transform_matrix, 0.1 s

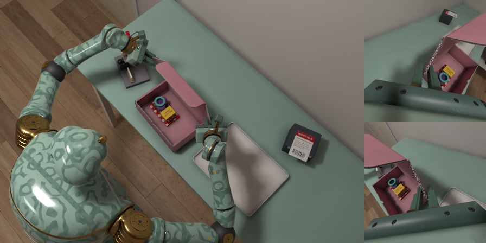R 581 -152 190, 57 54 -62, 68 -73 0, 13. L 634 172 189, 38 -69 -62, -87 -49 1, 13. Base. Camera 122 -410 1439, 29 25 -93, 67 -75 1
right matrix: 0.456 0.680 0.574 0.581 0.419 -0.733 0.535 -0.152 0.785 -0.003 -0.620 0.190; gripper: 0.013
left matrix: 0.313 -0.871 0.378 0.634 -0.534 -0.491 -0.689 0.172 0.786 0.013 -0.618 0.189; gripper: 0.013
base: 0.000 0.000 0.000

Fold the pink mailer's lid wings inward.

right matrix: 0.546 0.550 0.632 0.574 0.359 -0.835 0.416 -0.150 0.757 -0.001 -0.654 0.192; gripper: 0.011
left matrix: 0.417 -0.778 0.470 0.626 -0.503 -0.628 -0.594 0.173 0.757 0.011 -0.653 0.189; gripper: 0.011
